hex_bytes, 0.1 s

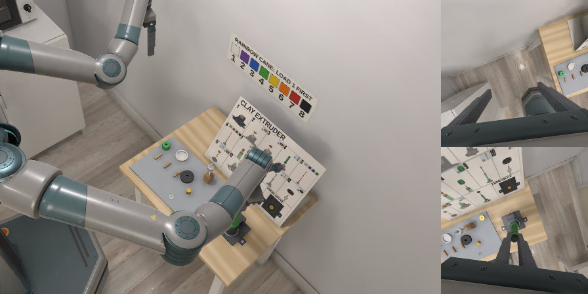R 234 1232 647, -1 100 0, 23 0 -97, 17. L -152 1123 1270, 0 100 0, 52 0 -85, 128. Base. Camera 1434, 11 81 58, 99 -13 0

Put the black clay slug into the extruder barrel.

8037FE805808817800BFA800800800800800800000800800800
